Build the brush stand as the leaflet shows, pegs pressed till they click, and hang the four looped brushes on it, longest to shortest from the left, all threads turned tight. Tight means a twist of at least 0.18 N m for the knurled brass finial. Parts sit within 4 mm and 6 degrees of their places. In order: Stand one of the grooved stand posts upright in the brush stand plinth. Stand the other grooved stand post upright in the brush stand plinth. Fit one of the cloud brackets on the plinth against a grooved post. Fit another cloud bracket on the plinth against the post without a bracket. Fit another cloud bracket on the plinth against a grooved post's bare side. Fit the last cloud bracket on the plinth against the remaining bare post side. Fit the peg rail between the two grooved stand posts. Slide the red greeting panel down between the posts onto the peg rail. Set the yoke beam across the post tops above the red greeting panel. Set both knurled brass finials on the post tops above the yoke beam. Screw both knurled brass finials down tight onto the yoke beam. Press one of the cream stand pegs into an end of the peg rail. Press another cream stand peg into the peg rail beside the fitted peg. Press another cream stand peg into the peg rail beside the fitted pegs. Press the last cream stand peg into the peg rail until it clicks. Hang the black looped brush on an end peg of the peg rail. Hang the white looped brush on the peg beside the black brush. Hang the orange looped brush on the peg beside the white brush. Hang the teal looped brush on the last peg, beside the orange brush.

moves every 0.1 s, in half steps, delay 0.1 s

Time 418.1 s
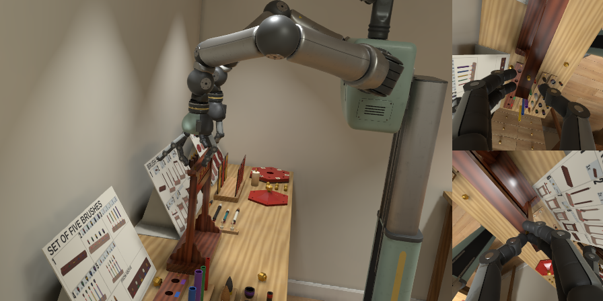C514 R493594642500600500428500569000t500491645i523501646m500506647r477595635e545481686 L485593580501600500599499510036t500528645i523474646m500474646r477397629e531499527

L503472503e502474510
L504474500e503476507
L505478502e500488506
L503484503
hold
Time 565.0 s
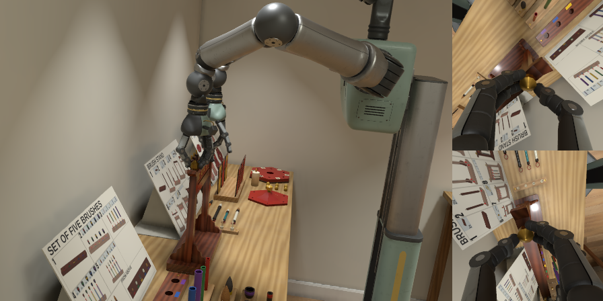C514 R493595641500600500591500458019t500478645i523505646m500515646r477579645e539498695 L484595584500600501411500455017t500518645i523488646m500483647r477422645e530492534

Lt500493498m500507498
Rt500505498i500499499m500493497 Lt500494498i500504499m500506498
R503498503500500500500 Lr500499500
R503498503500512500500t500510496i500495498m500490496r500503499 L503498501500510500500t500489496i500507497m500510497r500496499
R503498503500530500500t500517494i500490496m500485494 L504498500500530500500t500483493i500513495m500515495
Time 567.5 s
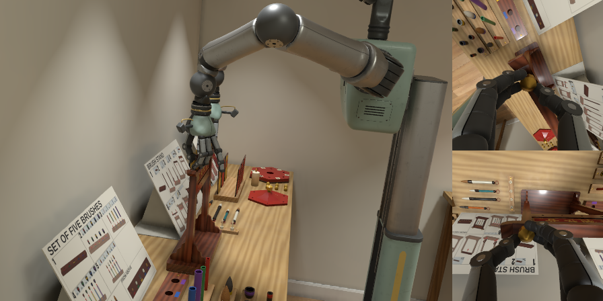C514 R491595642500600499492499400018t500480644i523504646m500515646r477578645e539498695 L487596584500600500426500568015t500517645i523490646m500484646r477422645e531493532

R505498507502550499500t500524488i500484492m500475488e499504498 L505496496498548501500
R505498507500550500500e500496496 L505496496498548501500
R505498507500546500500e499502498 L505496496500544500500
R505498507500528500500e497508499 L503496497501528502500
R504498505503510501500
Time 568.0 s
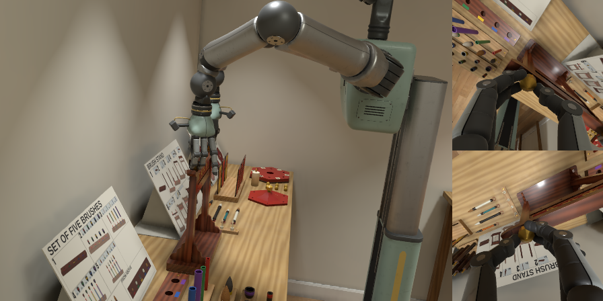C514 R491595643500600499450499413017t500481644i523504646m500515646r477578645e539498696 L487596583500600500460500592015t500517645i523490646m500484646r477422645e531491532

L504496499
hold
R504498505500500500500
hold
R504498505502502499500 L502496499498502501500
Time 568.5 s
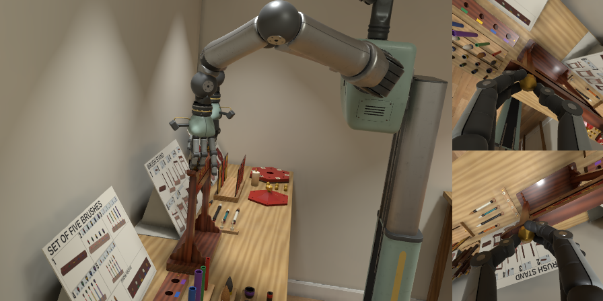C514 R491595643500600499449499414017t500481644i523504646m500515646r477578645e539499696 L487596583500600501462499592015t500517645i523490646m500484646r477422645e532491532

R504498505502520499500 L504496499498516501500e494514502
R504498505502538499500e500498496 L503496497500530500500
R504498505500548500500 L503496497500536500500e497514497
R504498505502548499500 L503496497500536500500
R507498506502550499500t500522490i500487493m500477489r500499500e499504498 L503496497500536500500
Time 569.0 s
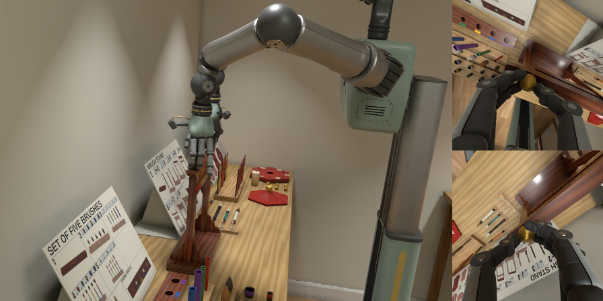C514 R491595643500600499427499432017t500481644i523504646m500515646r477578645e539499696 L487596583500600500482500598015t500517645i523489646m500485646r477422645e531493531

R506498504502550499500t500516494i500491496m500480492e502490493 L503496497498536501500
R506498504500550500500t500519492i500489495m500478490 L503496497498538501500
R506498504500546500500t500522490i500487493m500477489 L503496497500536500500
R506498504502528499500t500521491i500488494 L502496499500520500500
Rt500518493i500490496m500479491 L503496501501508502500m500518492
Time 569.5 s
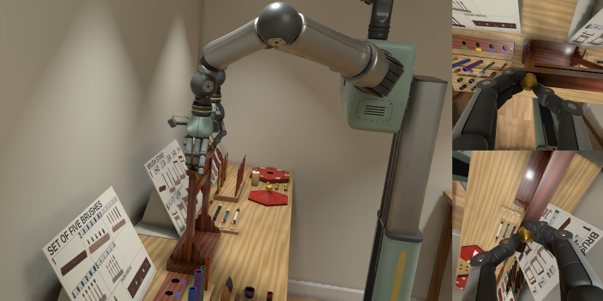C514 R492595644499600499405499469017t500480644i523504646m500515646r477577645e539499698 L487596582500600500513500599013t500517645i523489646m500487646r477422645e532492531

Rt500520491i500488495m500478490
Rt500523489i500487493m500476488
Rt500524488i500486492m500475487
R503498503
R503498503500504500500m500475488r500501500 L503496501500502500500
R503496503500520500500 L504496499500512500500
R506496504500538500500 L504496499500522500500
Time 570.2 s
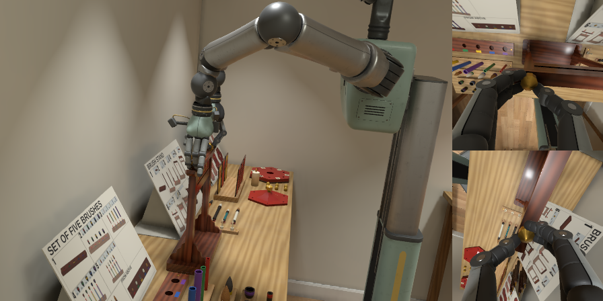C514 R492595644500600500404499471017t500481644i523504646m500515646r477577645e539500697 L487596582500600500515500599012t500517645i523488646m500487646r477422645e532492530

R506496504500546500500e498510501 L504496499498526501500i500521490
R506496504500544500500 L504496499498524501500
R506496504500526500500 L504496499500516500500
R504496505500510500500
Lm500515493
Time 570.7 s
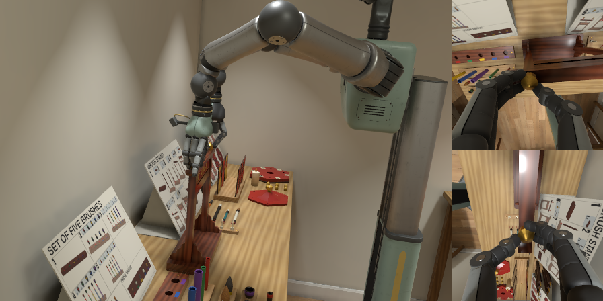C514 R492595644499600499400499504017t500481644i523504646m500515646r477578645e539502699 L487596581500600500533500595011t500517645i523488646m500488646r477422645e532491530

R503496503
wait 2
Rt500512496i500493497m500486495
R503496503500496500500t500501500i500499500m500499500
R503492503500476500500t500499500i500501500m500501500e501484487
R503488503500454500500e505462479
